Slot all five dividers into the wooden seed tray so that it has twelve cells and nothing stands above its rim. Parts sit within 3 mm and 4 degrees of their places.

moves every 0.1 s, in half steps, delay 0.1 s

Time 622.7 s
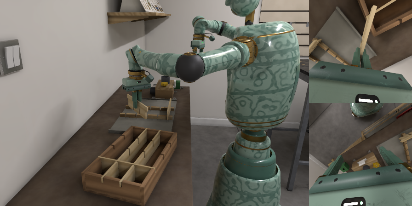C519 R565568628501600500455500411110e610521683 L481596502500600501414500449005e527541449

L504498395498466499500
L503498397500466500500
L505498398500466500500
L506498396500466500500
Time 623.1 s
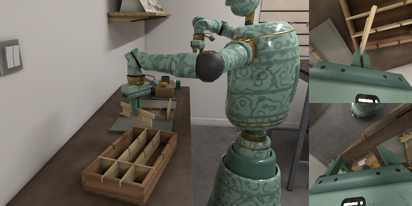C519 R565568628501600500455500411110e610521683 L482596479500600501431500428005e540538439

L504500395500466500500
L504500395500466500500
L505498398498466499500
L505500412498468499500e527498487
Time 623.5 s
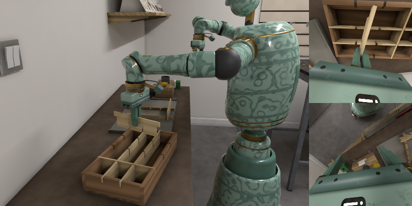C519 R565568628501600500455500411110e610521683 L483596457500600501452501413005e550534433

L502504432500472500500
L502518455500484500500
L502532469
L500528485
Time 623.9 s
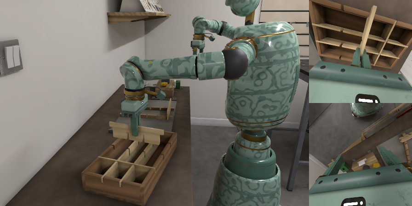C519 R565568628501600500455500411110e610521683 L484599443501600501467501406005e554534431

L501516496
L502506501
hold
hold
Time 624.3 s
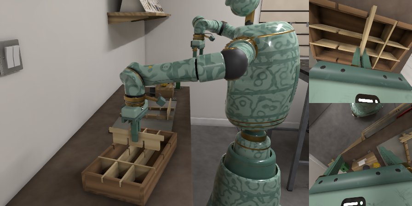C519 R565568628501600500455500411110e610521683 L484602442500600501467501406005e554534431

L500500500
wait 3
L502506501498500501500
L502516499
L502524499
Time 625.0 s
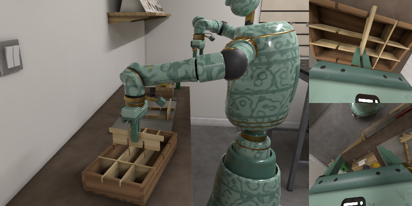C519 R565568628501600500455500411110e610521683 L484603442500600500467500406005e554534431

L502528501
L502532501
L500532500
L500526500
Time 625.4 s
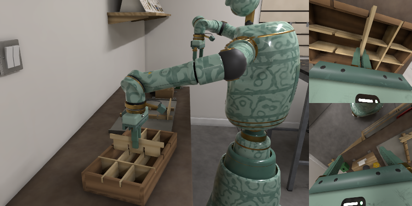C519 R565568628501600500455500411110e610521683 L484609442500600500467500406005e553535431

L500518500
L501514498
L501512498
L502508501
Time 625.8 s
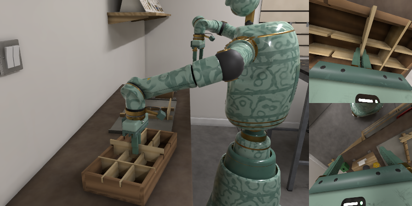C519 R565568628501600500455500411110e610521683 L484614442500600500467500406005e552535432

L503504505
L503502505
L502504501
L500510500
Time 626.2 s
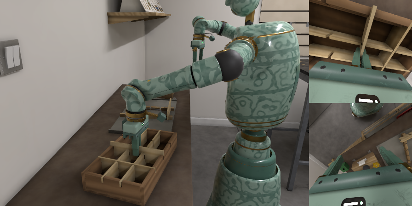C519 R565568628501600500455500411110e610521683 L484616442500600500467499406005e551536432

L500512500
L500508500
hold
hold
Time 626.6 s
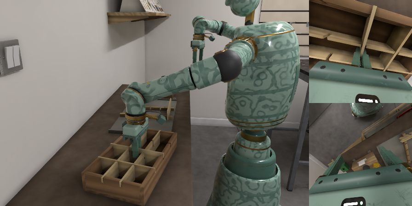C519 R565568628501600500455500411110e610521683 L484618442500600500467500406005e551536432

L502506499
L501510498500500500525
L500508500
hold
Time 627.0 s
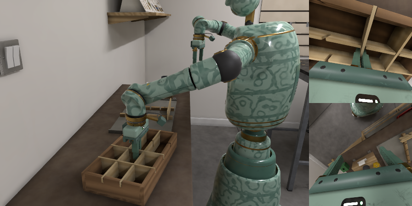C519 R565568628501600500455500411110e610521683 L484619442500600500467500406005e550536432

hold
hold
hold
L500468500
L501436502
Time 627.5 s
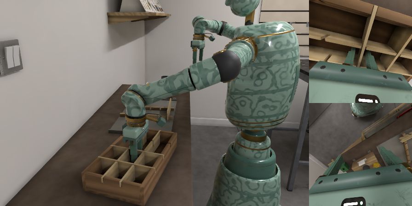C519 R565568628501600500455500411110e610521683 L484619442500600500467500406030e550536433

L507416512
L511414528500502500500e519496491
L514440545501514498500
L518472561501528498500
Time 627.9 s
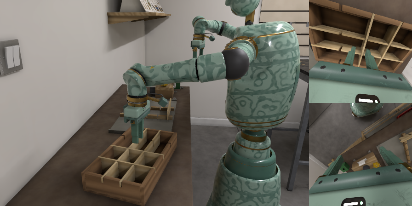C519 R565568628501600500455500411110e610521683 L486602446499600500465499406030e555534430

L525492584501534498500
L531498598500534500500
L532500602500536500500
L533500605501536498500
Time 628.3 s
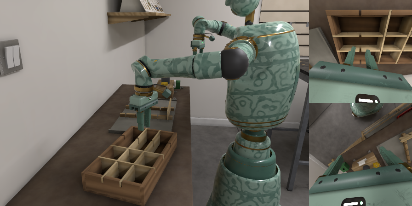C519 R565568628501600500455500411110e610521683 L491600465499600499443499418030e554534431

L533500605501536498500
L533500605502536499500
L533500605502534499500
L532500604501534498500
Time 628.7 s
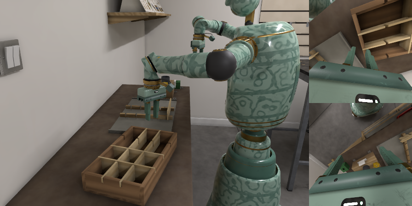C519 R565568628501600500455500411110e610521683 L498600488500600500423500437030e547536434

L532500602501536498500
L534498603502536501500e439516548
L533498605502536501500e434512559
L532498602502534501500
